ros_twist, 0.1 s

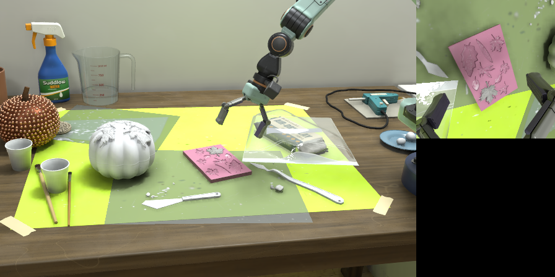R 143 418 87, -9 41 -91, -17 89 42, 92. Camera -821 682 524, 89 -18 -42, -18 -98 4

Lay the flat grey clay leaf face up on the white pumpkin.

twist: {linear: {x: 0.040, y: 0.037, z: -0.037}, angular: {x: 0.20, y: 0.82, z: -1.51}}
gripper: {position: 0.092}
